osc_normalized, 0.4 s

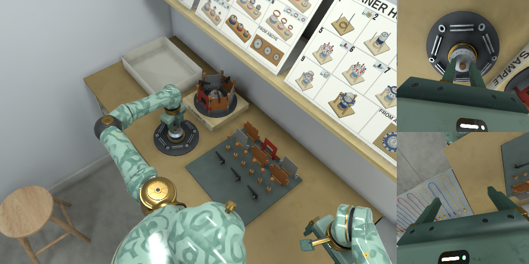R 402 -89 323, 0 0 -100, 0 100 0, 110. L 284 647 67, 0 -1 -100, 90 44 0, 31. Base. Camera 21 -150 1169, 25 53 -81, 90 -45 -1

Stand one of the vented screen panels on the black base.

[0.000, 0.000, 0.000, 0.000, 0.000, 0.000, -1.00, 0.038, -0.030, 0.182, 0.000, 0.000, -0.021, 0.45, 0.000, 0.000, 0.000]
